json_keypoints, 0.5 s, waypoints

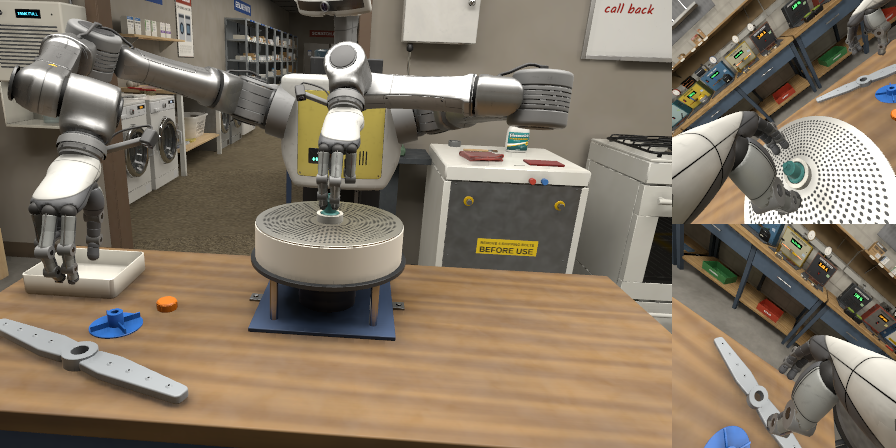R 750 -331 964, 0 0 -100, 100 0 0, 61, tips 12 12 134, 26 90 136, 7 89 136, -11 43 71. L 550 6 1027, 0 0 -100, -100 0 0, 64, tips 12 -11 134, 26 -91 136, 6 -91 135, -11 -43 71. Base. Camera 1382 57 1245, -95 -5 -31, -6 100 4
{"right": {"points": [750.5, -331.5, 1083.6, 709.9, -331.1, 963.6, 791.0, -331.2, 963.6], "thumb": [12.2, 12.1, 134.3], "index": [25.8, 89.5, 135.7], "middle": [6.8, 89.2, 135.7], "ring": [-10.8, 43.1, 71.4]}, "left": {"points": [550.3, 5.9, 1146.8, 508.1, 6.1, 1026.9, 592.0, 6.0, 1026.7], "thumb": [12.0, -10.6, 133.9], "index": [25.9, -90.7, 135.6], "middle": [6.4, -90.9, 135.3], "ring": [-10.8, -43.5, 71.3]}, "base": [0.0, 0.0, 0.000]}

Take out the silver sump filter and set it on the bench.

{"right": {"points": [750.8, -331.1, 1083.3, 710.1, -330.6, 963.3, 791.4, -330.8, 963.3], "thumb": [12.3, 11.5, 134.2], "index": [25.9, 89.2, 135.7], "middle": [6.8, 88.8, 135.6], "ring": [-10.7, 43.1, 71.1]}, "left": {"points": [552.4, 7.4, 1125.0, 516.9, 7.5, 1005.1, 587.4, 7.4, 1005.0], "thumb": [13.5, -18.5, 133.9], "index": [25.9, -83.7, 135.6], "middle": [6.4, -84.0, 135.3], "ring": [-11.1, -43.5, 71.6]}, "base": [-0.1, 0.0, 0.000]}
